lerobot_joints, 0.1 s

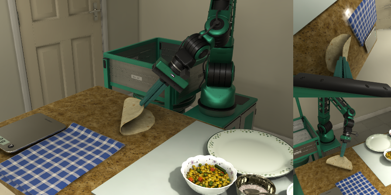R joints 62 5 -5 129 44 26 -42, 186 -544 979, -50 -39 -77, -60 -48 64, 2. Camera 880 -1370 1480, -58 71 -41, 77 64 0
{"j1.pos": 61.8, "j2.pos": 5.4, "j3.pos": -5.0, "j4.pos": 129.2, "j5.pos": 43.8, "j6.pos": 25.7, "j7.pos": -41.9, "grip.pos": 2}

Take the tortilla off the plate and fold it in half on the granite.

{"j1.pos": 59.0, "j2.pos": 6.6, "j3.pos": -2.9, "j4.pos": 132.5, "j5.pos": 46.5, "j6.pos": 23.5, "j7.pos": -36.3, "grip.pos": 3}
